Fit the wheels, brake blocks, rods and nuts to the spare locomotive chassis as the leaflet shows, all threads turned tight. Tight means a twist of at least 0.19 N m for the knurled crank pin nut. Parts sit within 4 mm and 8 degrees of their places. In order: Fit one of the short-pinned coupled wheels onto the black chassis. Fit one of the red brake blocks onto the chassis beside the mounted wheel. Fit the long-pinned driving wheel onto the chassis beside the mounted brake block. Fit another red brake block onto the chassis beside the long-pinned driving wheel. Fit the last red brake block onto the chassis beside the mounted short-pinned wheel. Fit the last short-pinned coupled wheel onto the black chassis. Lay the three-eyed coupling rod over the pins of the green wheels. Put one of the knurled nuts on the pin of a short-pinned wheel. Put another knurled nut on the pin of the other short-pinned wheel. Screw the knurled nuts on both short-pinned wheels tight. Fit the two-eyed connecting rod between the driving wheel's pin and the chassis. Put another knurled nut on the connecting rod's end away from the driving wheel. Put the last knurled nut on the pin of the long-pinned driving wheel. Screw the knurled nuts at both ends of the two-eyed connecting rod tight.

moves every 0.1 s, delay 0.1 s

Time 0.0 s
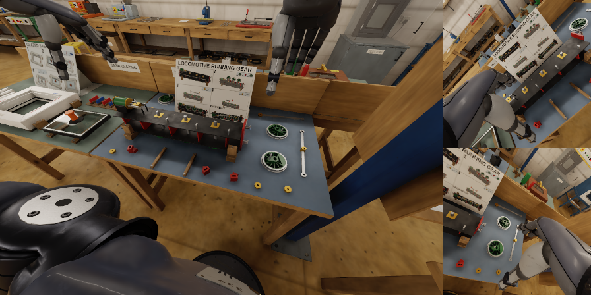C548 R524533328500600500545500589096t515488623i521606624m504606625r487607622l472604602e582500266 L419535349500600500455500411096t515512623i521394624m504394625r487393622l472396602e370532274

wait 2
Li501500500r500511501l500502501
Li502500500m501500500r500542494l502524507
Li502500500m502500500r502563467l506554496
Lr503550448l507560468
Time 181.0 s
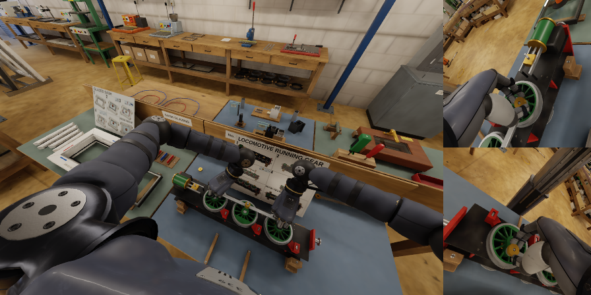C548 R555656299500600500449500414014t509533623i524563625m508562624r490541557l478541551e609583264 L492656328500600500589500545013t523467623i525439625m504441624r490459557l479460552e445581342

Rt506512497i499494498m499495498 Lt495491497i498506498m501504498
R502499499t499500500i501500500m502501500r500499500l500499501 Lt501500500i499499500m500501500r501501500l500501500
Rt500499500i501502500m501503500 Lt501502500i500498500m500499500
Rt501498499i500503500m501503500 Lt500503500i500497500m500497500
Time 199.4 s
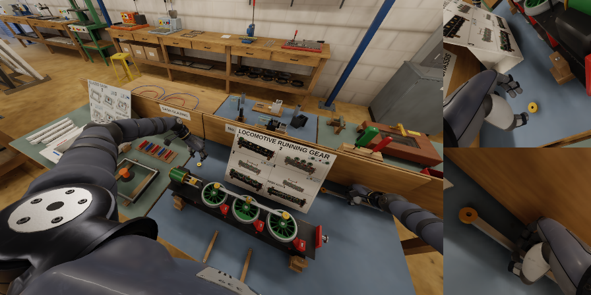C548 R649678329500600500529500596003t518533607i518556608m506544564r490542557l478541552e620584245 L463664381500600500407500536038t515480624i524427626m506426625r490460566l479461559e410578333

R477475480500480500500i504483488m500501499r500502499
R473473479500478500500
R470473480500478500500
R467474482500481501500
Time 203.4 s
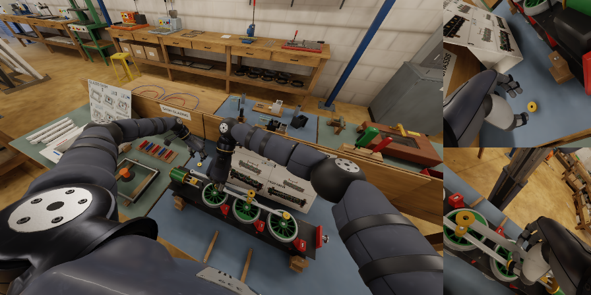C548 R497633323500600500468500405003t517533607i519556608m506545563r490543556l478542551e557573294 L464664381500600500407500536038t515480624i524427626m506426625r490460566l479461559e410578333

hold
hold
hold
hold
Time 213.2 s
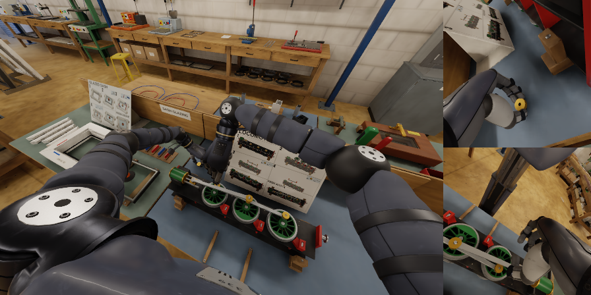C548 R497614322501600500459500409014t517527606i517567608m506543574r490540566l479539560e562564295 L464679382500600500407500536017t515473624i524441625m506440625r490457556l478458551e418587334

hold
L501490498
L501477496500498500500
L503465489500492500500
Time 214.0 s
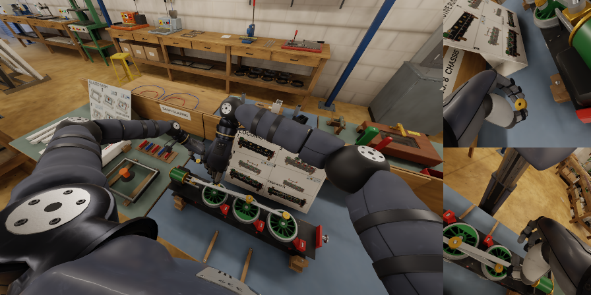C548 R497613322501600500459500409014t517527606i517567608m506543574r490540566l479539560e562564295 L466657371500600501401500515017t516472624i524440625m506440625r490457556l478458551e400572328

L507450457499477500500
L504457454499477500500
L502465453499477499500
L499473453499478499500
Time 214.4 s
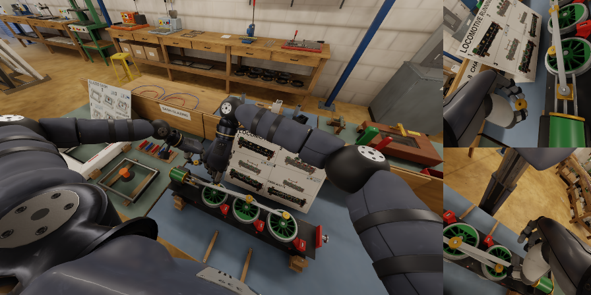C548 R497613322501600500459500409014t517527606i517567608m506543574r490540566l479539560e562564295 L468637352500600501402500480017t516472624i524441626m506440625r490457556l478458551e383560314

L497480454499479500500
R501500500 L497490464499483500500
L499500479499490500500
L500505490499496500500
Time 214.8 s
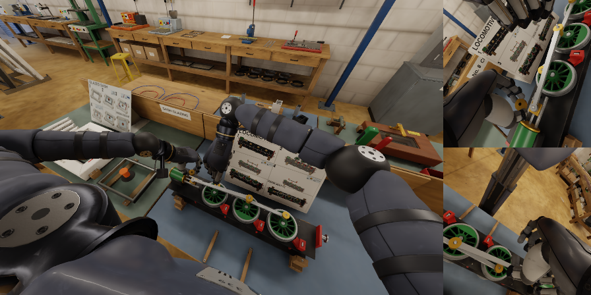C548 R497613322501600500459500409014t517527606i517567608m506543574r490540566l479539560e562564295 L467630336500600501411501454017t516472624i524441626m506440625r490457556l478458551e374556300

hold
hold
hold
L500501500t501482495i498511495m500506498
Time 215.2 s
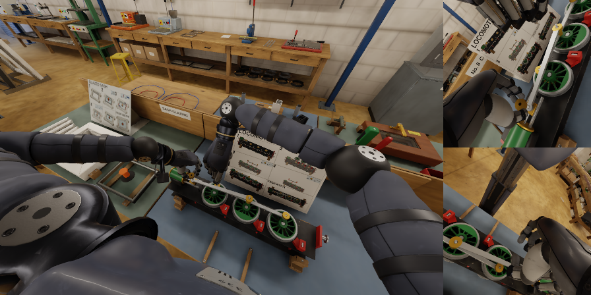C548 R497613322501600500459500409014t517527606i517567608m506543574r490540566l479539560e562564295 L467631334500600500412500452017t516472624i524441626m506440625r490457556l478458551e374556298

L500504500
L501508499
L501509500
L500508500
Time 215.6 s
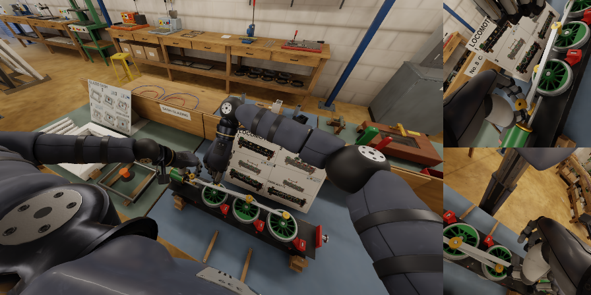C548 R497613322501600500459500409014t517527606i517567608m506543574r490540566l479539560e562564295 L467634334500600500412500452017t516472624i524441625m507440625r490457556l478458551e374556300

L500506500
L501505499
hold
L500501500500499500500
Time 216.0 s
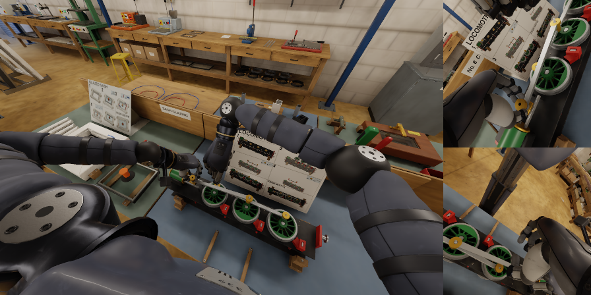C548 R497613322501600500459500409014t517527606i517567608m506543574r490540566l479539560e562564295 L467636334500600500412500452017t516472624i524441625m507440625r490457556l478458551e375556301

hold
hold
hold
Rt500498505i500504506m499500505
Rt501488514i500516515m499505522
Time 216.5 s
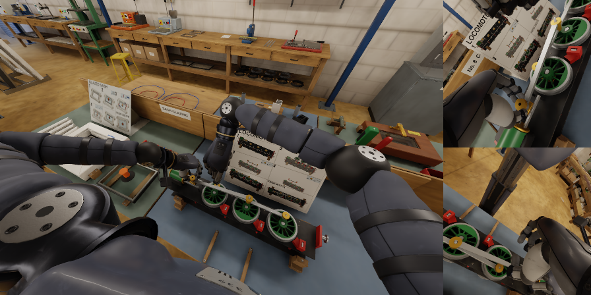C548 R497613322501600500459500409014t517527606i517567608m506543574r490540566l479539560e562564295 L467636334500600500413500451017t516472624i524441625m507440625r490457556l478458551e375557301

Rt500474517i504529516m498527543
Rt500469511i506531508m500552543
Rt499475503i505517502m499555526
Rt498487499i503506499m502534506
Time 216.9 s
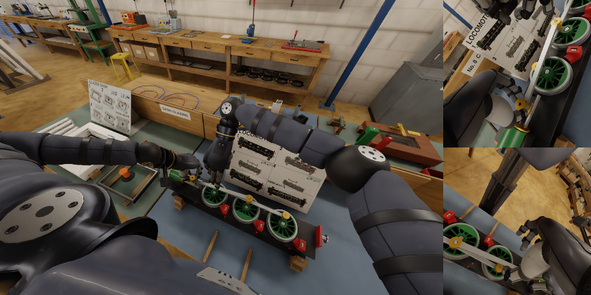C548 R497613322501600500459500409079t517497624i521601625m504581623r490540566l479539560e562564295 L467636334500600500413500451017t516472624i524441625m507440625r490457556l478458551e375557301

Rt498494499i502503500m502516500
hold
Lt503483495i497512496m499507497
Rm500501500
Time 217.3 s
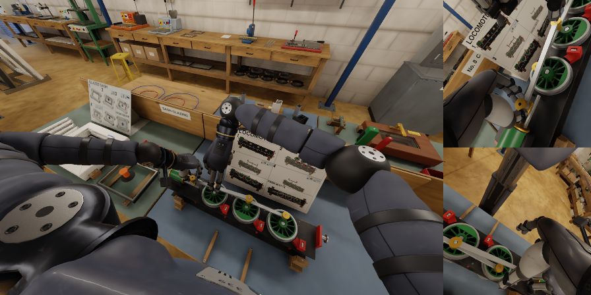C548 R497613322501600500459500409096t515488623i524605624m507606626r490540566l479539560e562564295 L467636334500600500413500451017t516472624i524441625m507440625r490457556l478458551e375557301

R502500498t500503501i500493501m500496500
R511504490500502500500t500511501i500483501m500488499
R522509480500504500500t500511501i500485501m500489500
R534514469500506500500t500512500i500487500m500488500e551510484
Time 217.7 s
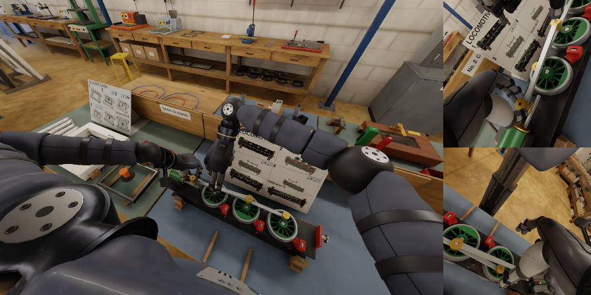C548 R499614320501600500458500409092t515492624i524597625m507601625r490540566l479539560e566564294 L467636334501600500413501452017t517472624i524440626m506440625r490457556l478458551e375557301

R542517462500508501500t500511500i500487500m500488500e561509476 L499499499
R545518460500508501500t500512500i500488500m500488500e560510470 L500499499
R545519460499508500500t500512500i500490500m500488500e556511465
R543519460499508500500t500511500i500495500m500489500e552509461 L499499500
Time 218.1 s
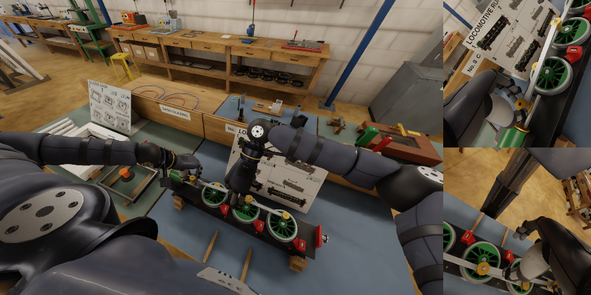C548 R516621305500600501448501414059t515508625i524579625m507585625r490540566l479539560e590569284 L467636334500600500413500451017t517472624i523440626m506440625r490457556l478458551e374557301

R544519460500508500500t500509500i500497500m500495500e549507456 Lt501483495
R545518460500509500500t500503500m500496500
R545518460499509500500t500499500m500499500
R544519460499508500500t500503499i500497499m500496499l500501499
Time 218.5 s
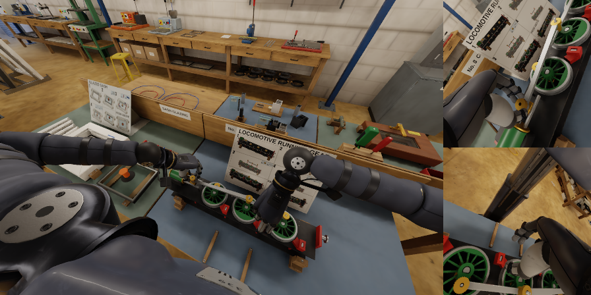C548 R536630287500600501437501422041t515519625i524574625m506575625r490540566l479539560e612572265 L467636334501600500413500452017t517472624i523440626m506440625r490457556l478458551e375557301

R543519461500507500500t500502500i499500500m500499500l500501500e531499441
R544519461500508499500t500505500i500498500m500498500l500500499e526496438
R544519460499508499500t499500500i500501500m500501500l501500500e521494436
R544519460499508500500t500499500i500501500
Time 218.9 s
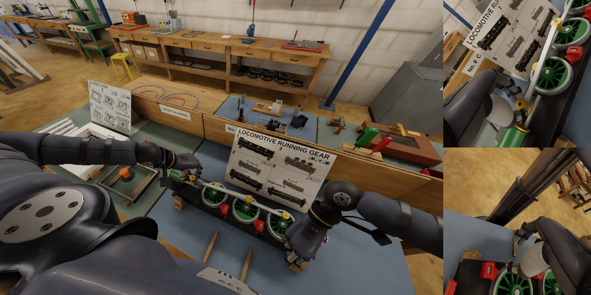C548 R555638270500600501428501430037t515521624i523572625m506573625r490540566l478539559e626573238 L467636334501600500413500451017t517472624i523440626m506440625r490457556l478458551e375557301

R544519461500508500500m500501500 Lt500483495
R544520461500508500500
R544520462499508500500
R544520462499508499500 L500500500
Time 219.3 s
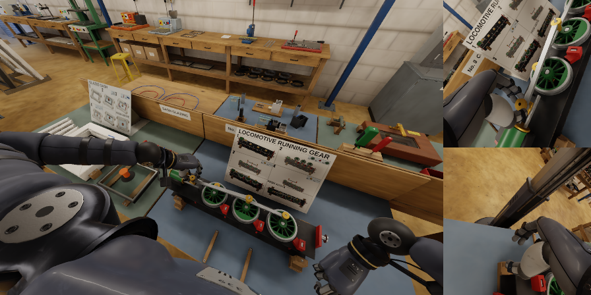C548 R575647253500600501420500440038t515520624i523573625m506574625r490540566l479539559e630569209 L467636334500600500413500451017t516472624i523440626m506440625r490457556l478458551e375557301

R544520461500508499500
R544520461500508500500
R543520462500508500500
R538518467500507499500
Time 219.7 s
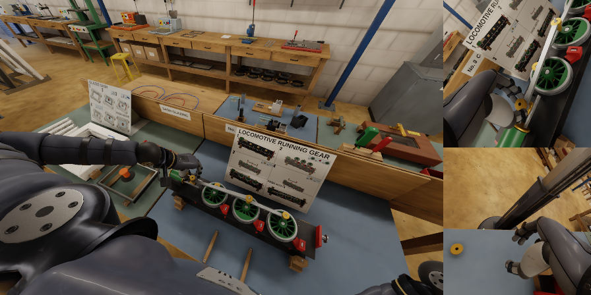C548 R595656235500600500413500451039t515520624i523573625m506574625r490540566l479539559e628563189 L467636334500600500413500451017t516472624i523440626m506440625r490457556l478458551e375557301

R532514472500506499500
R523510480500504500500
R514506488499502500500
R507503495
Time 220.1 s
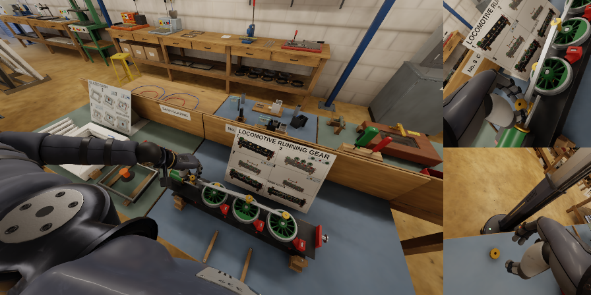C548 R610663222500600500409500459039t515520624i523573625m506574625r490540566l479539559e625560181 L467636334500600500413500451017t516472624i523440626m506440625r490457556l478458551e375557301

hold
hold
hold
hold
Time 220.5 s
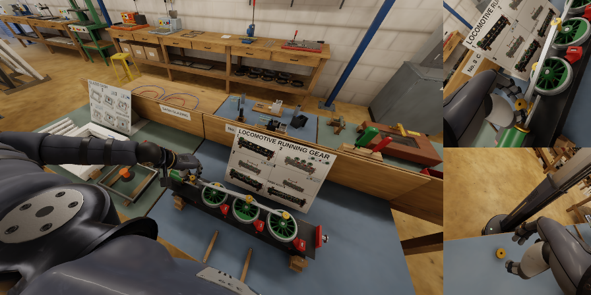C548 R611664221500600500409500459039t515520624i523573625m506574625r490540566l479539559e625560181 L467636334500600500413500451017t516472624i523440626m506440625r490457556l478458551e375557301

R499510498
R498520497501501500500
R498525497
R499525498
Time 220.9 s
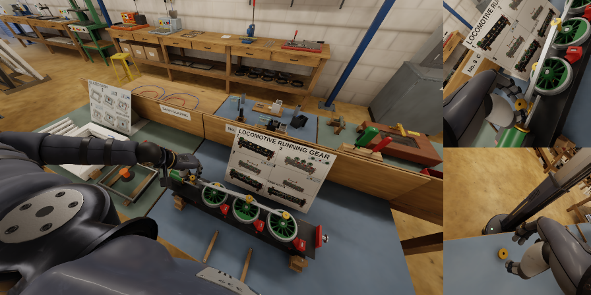C548 R610668221500600500408500460039t515520624i523573625m506574625r490540566l479539559e626561183 L467636334500600500413500451017t516472624i523440626m506440625r490457556l478458551e375557301

R499523499
R500518500
R500511500e503503510
R500505500e502500506
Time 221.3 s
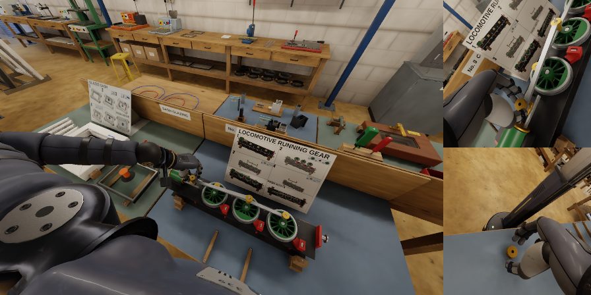C548 R610679220500600500408500460039t515520624i523573625m506574625r490540566l479539559e627567189 L467636334500600500413500451017t516472624i523440626m506440625r490457556l478458551e375557301

hold
R499501499 Lt500484496m500506498
hold
Rt500505500i500496500m500496500
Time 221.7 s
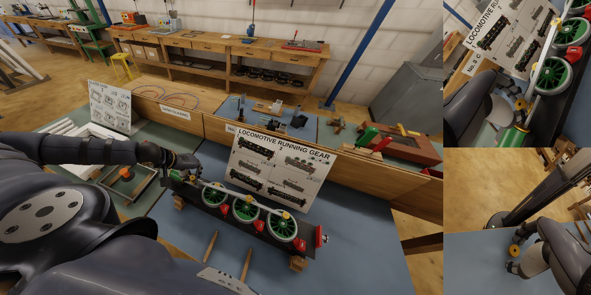C548 R610679220500600501408500460039t515520624i523573625m506573625r490540566l479539559e627567190 L467636334500600500413500451017t515472624i523440626m506440625r490457556l478458551e375557301

hold
R500501500t500505500m500496500
Rt500505500i500496500m500496500
Rt500505500i500496500m500496500
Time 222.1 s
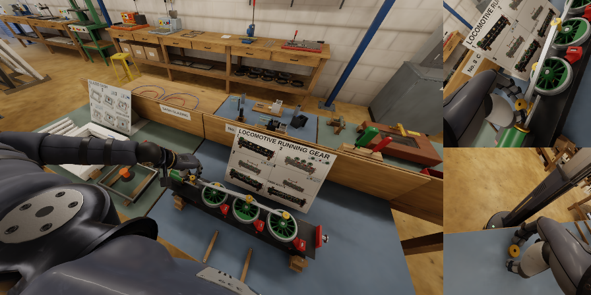C548 R610679220501600501408501460032t515522625i523569625m506569625r490540566l479539559e627566190 L467636334500600500413500451017t515472625i523441626m506440626r490457556l478458551e375557301

Rt500506499m500496500
Rt500506499i500496500m500496500
Rt500506499i500496500m500496500
Rt500504500m500495500
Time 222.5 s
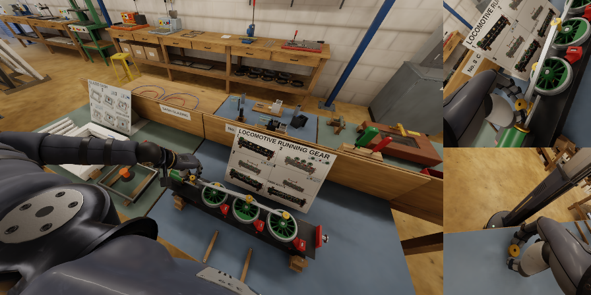C548 R610679220501600501408501460023t515527624i523565625m506565625r490540566l479539559e627566190 L467636334500600500413500451017t515472625i523441626m506440626r490457556l478458551e375557301

Rt500498500i500496500m499500500
Rt500502500i500499500m500499500
Rt500509498i500497499m500496498r500500499l500500499 L499500500
Rt501516496i499494498m500493497r500500497l500500497
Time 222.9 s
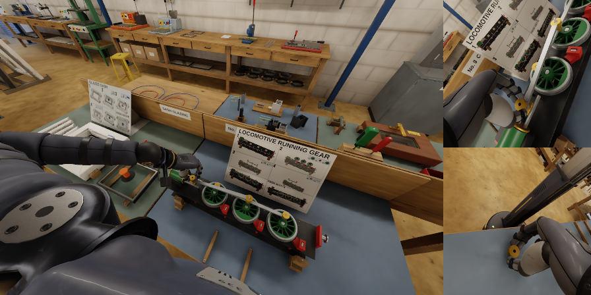C548 R610679220500600500408500460021t515527624i524563625m506563625r490540566l479539559e628567190 L467636334500600500413500451017t515472625i523441626m506440626r490457556l478458551e375557301

Rt501517495i499493498m500492497
Ri499492498m499491497r500500497l501500497
Rr500500497
Rl500501498
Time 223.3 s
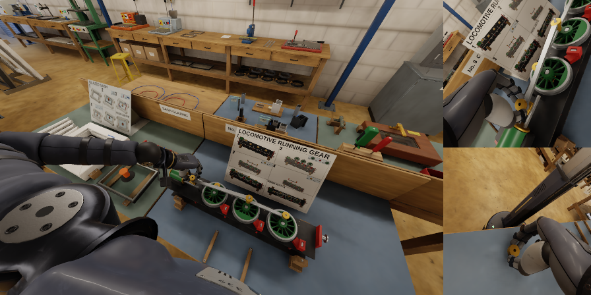C548 R610679220500600500408500460018t515530624i524563625m506562625r490540563l479539556e627567190 L467636334501600500413500452017t515472625i523440626m506440626r490457556l478458551e375557301

Rr500500497l500500498 Lt502484496
hold
R500495501r500501497l500501498
R500484501500499500500
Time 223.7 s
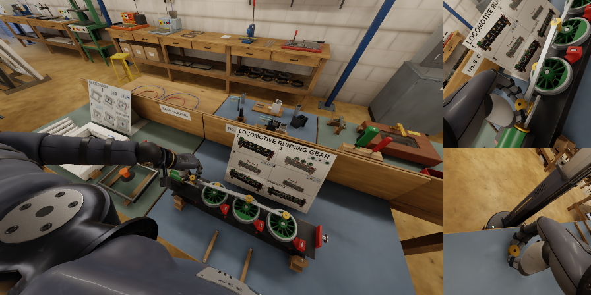C548 R610679220500600500408500460017t515530624i524562625m505562625r490540559l479540554e627567190 L467636334501600500413500452017t515472625i523440626m506440626r490457556l478458551e375557301

R492475508500496500500 L500500500
R479472520500492500500r499501499l500501499
R469471532500488500500
R464470539500485500500
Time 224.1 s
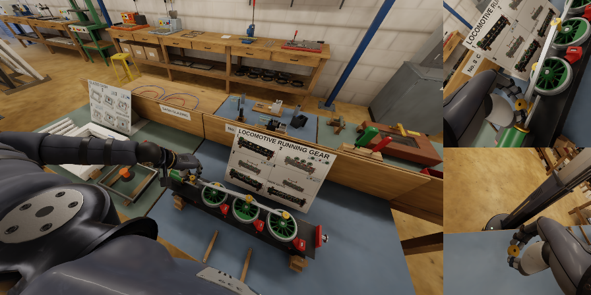C548 R606670225500600501411500454017t515530624i524562625m505562625r490541557l478541552e627564187 L467636334500600500413500451017t515473625i523441626m506440626r490457556l478458551e375557302

R462470540500484500500r500501499l500500499
R462470540499484500500
R462470541500484500500e506510547
R461471541500484500500e504508555
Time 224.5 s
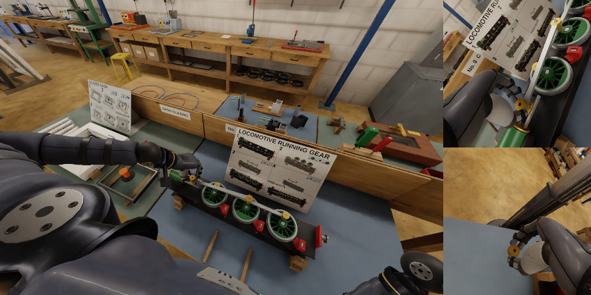C548 R587655244500600500426500432017t515530624i524562625m505561625r490542556l478542551e630568205 L467636334500600500413500451017t515473625i523441626m506440626r490457556l478458551e375557301

R460472541500484500500e500507561
R460474542500484500500
R460476543500484500500
R459479544500484500500
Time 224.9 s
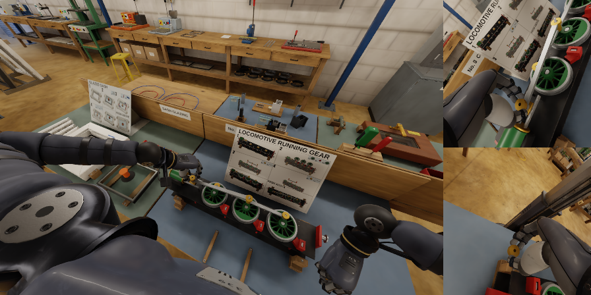C548 R572644260501600501443501418017t515530624i524562625m505561625r490542556l478542551e629571226 L467636334500600500413500451017t515473625i523441626m506440626r490457556l478458551e375557301

R459482545500484500500e473501571
R458485545500483501500e466500568
R458487546500483501500e460500563
R457489546500484500500e454500558
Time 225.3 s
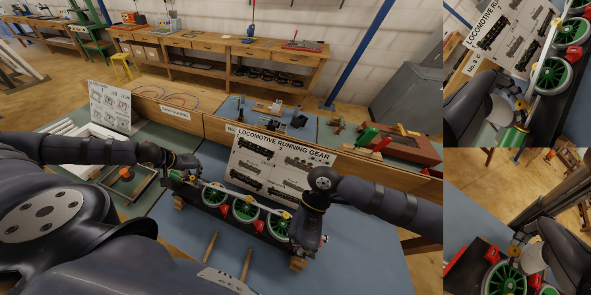C548 R554636280500600500466500406017t515530624i524562625m505561625r490542556l478542551e618572257 L467636334500600500413500451017t515473625i523441626m506440626r490457556l478458551e375557301

R457490546500484500500e449497553
R458490546501484500500e445496547
R460490543501485500500t502516495i498492497r500501500e447494538
R465492537501486500500e450493530
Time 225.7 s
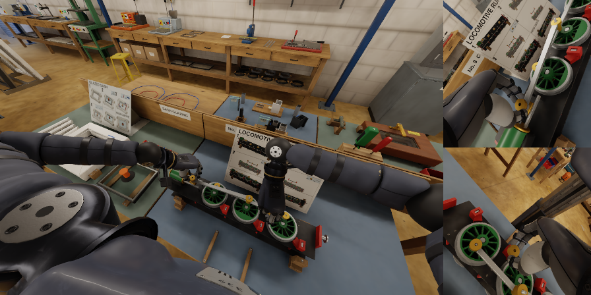C548 R536631300500600500490500401017t515530624i524562625m505561625r490542556l478542551e595571280 L467636334500600500413500451017t515473625i523441626m506440626r490457556l478458551e375557301

R474497527501489500500
R485504516501494500500
R494507507
R499504502501499500500
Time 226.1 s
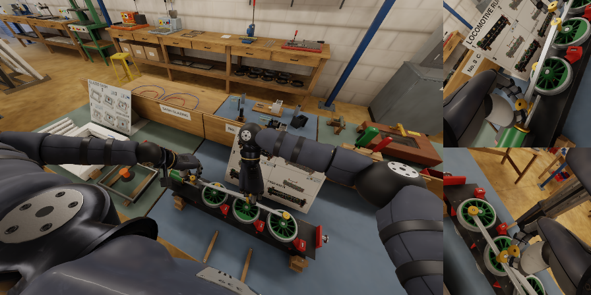C548 R524630313500600500506500400017t516530624i523562625m505561625r490543556l478542551e578570290 L467636334501600500413500452017t516473625i523441626m506440626r490457556l478458551e375557301

hold
hold
hold
hold
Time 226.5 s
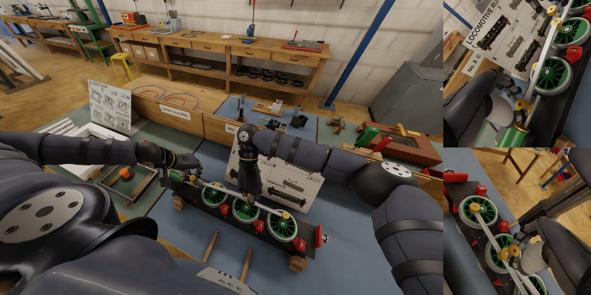C548 R523631314500600501507501400017t516530624i523562625m505561625r490543556l478542551e577570290 L467636334500600500413500451017t516473625i523441626m506440626r490457556l478458551e375557301

R501504499
R501508499t500516495m501493497
R500510499
R500509500
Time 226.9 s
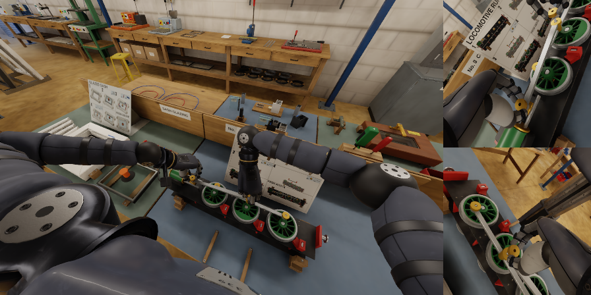C548 R523633313500600501506501400017t516530624i523562625m506562625r490543556l478542551e577571290 L467636334500600500413500451017t516473625i523441626m506440626r490457556l478458551e375557301

R500506500
R500504500
R500503500
hold
